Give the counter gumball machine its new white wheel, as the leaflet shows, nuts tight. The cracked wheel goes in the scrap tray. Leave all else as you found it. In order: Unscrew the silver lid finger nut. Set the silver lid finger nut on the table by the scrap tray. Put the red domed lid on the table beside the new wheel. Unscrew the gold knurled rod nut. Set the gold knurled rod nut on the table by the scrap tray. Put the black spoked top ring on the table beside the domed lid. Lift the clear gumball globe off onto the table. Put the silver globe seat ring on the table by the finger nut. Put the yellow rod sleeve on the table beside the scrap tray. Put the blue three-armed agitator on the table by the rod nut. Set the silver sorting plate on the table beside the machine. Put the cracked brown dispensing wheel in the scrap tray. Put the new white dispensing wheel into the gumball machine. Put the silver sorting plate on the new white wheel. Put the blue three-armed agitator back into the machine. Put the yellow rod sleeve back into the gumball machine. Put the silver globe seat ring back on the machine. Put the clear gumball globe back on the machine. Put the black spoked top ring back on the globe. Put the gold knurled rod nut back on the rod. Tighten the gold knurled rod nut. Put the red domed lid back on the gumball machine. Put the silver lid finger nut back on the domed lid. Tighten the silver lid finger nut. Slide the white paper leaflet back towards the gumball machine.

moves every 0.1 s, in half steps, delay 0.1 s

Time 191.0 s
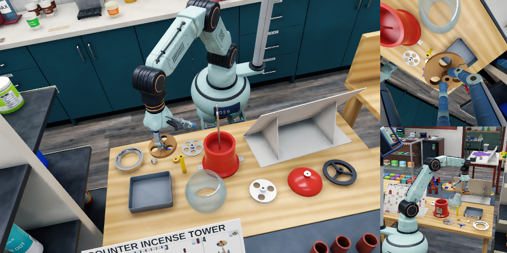C545 R454668403495600499407495465088t500382621i516508648m484508649e499594481

R444592472497514506500
R447594475497514506500
R448594476497514506500
R453594477497514506500
R457590479497512506500
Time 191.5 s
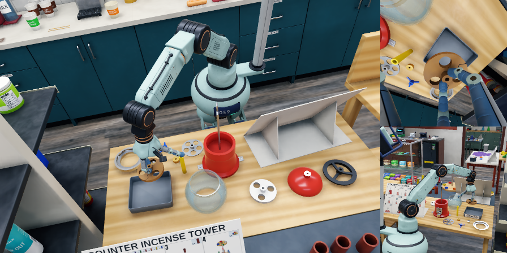C545 R438693397491600499403491477088t500382621i516508648m484508649e489608470

R468574484497510506500
R479554491499508504500
R491528495
R497508497
hold
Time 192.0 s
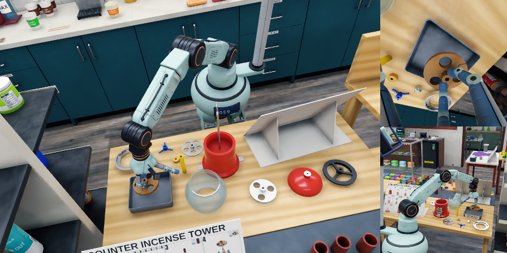C545 R432708394488599499402488484088t500382621i516508648m484508649e483619464

R500500500499500501500
hold
hold
R503520500
R503542500501500501500
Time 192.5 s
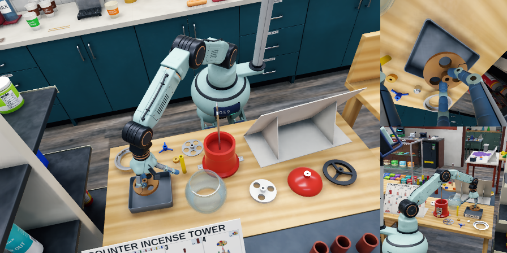C545 R432710394488599498402488485088t500382621i516508648m484508649e483619464

R501558499503500503500
R501560499504500504500
R500548500
R501534499
R501524501
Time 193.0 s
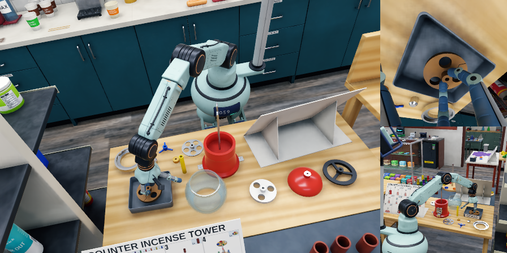C545 R432723393486599501402486484088t500382621i516508648m484508649e483626460

R500516500
R500508500
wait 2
Ri503502500m497502500
Rt500499499
Rm497502500
